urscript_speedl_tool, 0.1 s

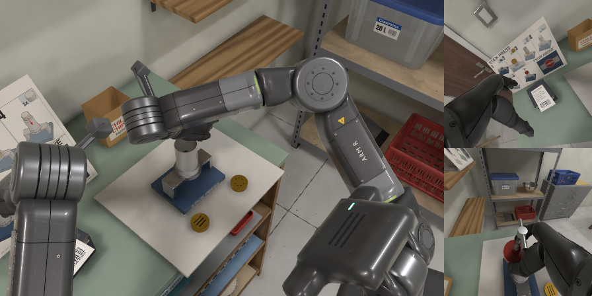R -67 655 634, -18 85 50, 94 0 34, 53, tips 15 12 125, 24 80 125, 6 81 125, -10 42 56, -22 42 51. L -273 560 336, 0 100 0, 87 0 -49, 96, tips 15 12 123, 21 -106 124, 4 -106 125, -13 -107 122, -28 -104 102. Base. Camera 858, 1 76 65, 100 -2 0

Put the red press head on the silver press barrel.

speedl(in_tool([-0.059, -0.025, -0.012, 0.00, 0.00, 0.00]), a=5) # right
rq_move(153) # right
set_thumb([0.000, 0.000, 0.000]) # right
set_index([0.000, 0.000, 0.000]) # right
set_middle([0.000, 0.000, 0.000]) # right
set_ring([0.000, 0.000, 0.000]) # right
set_little([0.000, 0.000, 0.000]) # right
speedl(in_tool([0.000, 0.000, 0.000, 0.00, 0.00, 0.00]), a=5) # left
rq_move(0) # left
set_thumb([0.000, 0.000, 0.000]) # left
set_index([0.000, 0.000, 0.000]) # left
set_middle([0.000, 0.000, 0.000]) # left
set_ring([0.000, 0.000, 0.000]) # left
set_little([0.000, 0.000, 0.000]) # left
set_base([0.000, 0.000, 0.00])
